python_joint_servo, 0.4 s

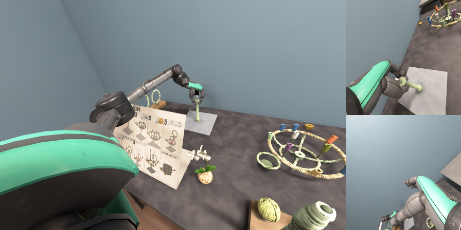R joints 35 63 19 121 -73 51 -99, 470 -223 535, 12 99 4, 99 -12 -5, 96, tips 15 -12 123, 21 106 124, 4 106 125, -13 107 122, -28 104 102. L joints 83 63 -63 59 98 -63 -37, 630 471 154, -1 0 -100, -90 44 1, 8, tips 17 -36 123, 24 -57 124, 6 -60 124, -9 -41 57, -21 -41 52. Torso joints 181. Base. Head 48 28. Camera 151 68 522, 48 66 -57, 73 -67 -15
right.servo_j([0.612, 1.101, 0.326, 2.105, -1.268, 0.892, -1.734])
right.gripper.move(0.096)
right.move_thumb(0.015, -0.012, 0.123)
right.move_index(0.021, 0.106, 0.124)
right.move_middle(0.004, 0.106, 0.125)
right.move_ring(-0.013, 0.107, 0.122)
right.move_little(-0.028, 0.104, 0.102)
left.servo_j([1.442, 1.092, -1.097, 1.031, 1.717, -1.107, -0.640])
left.gripper.move(0.008)
left.move_thumb(0.017, -0.036, 0.123)
left.move_index(0.024, -0.057, 0.124)
left.move_middle(0.006, -0.060, 0.124)
left.move_ring(-0.009, -0.041, 0.057)
left.move_little(-0.021, -0.041, 0.052)
torso.move(0.181)
base.move(0.000, 0.000, 0.000)
head.move(0.843, 0.481)

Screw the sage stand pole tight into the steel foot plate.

right.servo_j([0.614, 1.101, 0.323, 2.103, -1.268, 0.892, -1.735])
left.servo_j([1.486, 0.970, -1.052, 0.788, 1.801, -1.279, -1.009])
left.gripper.move(0.000)
left.move_thumb(0.014, -0.052, 0.117)
left.move_index(0.022, -0.051, 0.122)
left.move_middle(0.005, -0.052, 0.121)
left.move_ring(-0.011, -0.042, 0.057)
base.move(0.000, 0.000, 0.001)
head.move(0.842, 0.480)
